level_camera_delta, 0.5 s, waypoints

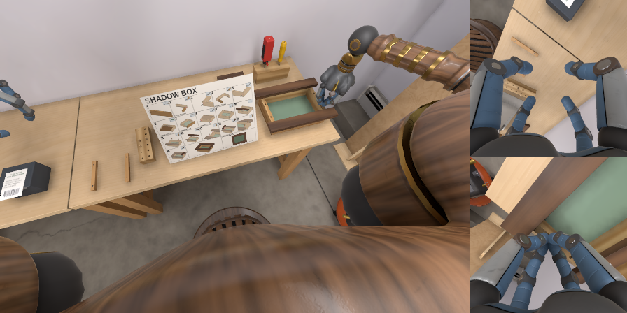R 420 650 590, 0 100 0, -27 0 96, 3, tips 0 -12 180, 11 0 180, 0 11 181, -11 0 180. L -686 438 335, 0 100 0, -99 0 -10, 85, tips 0 53 179, 53 0 179, 1 -52 178, -52 0 178. Base. Camera 743, 0 91 42, 100 0 0

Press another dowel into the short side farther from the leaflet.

R501512500500500500497t500507497i492500496m501491496r508500496 L500500500t500500500i500500500m501500500r500500500 B500500500
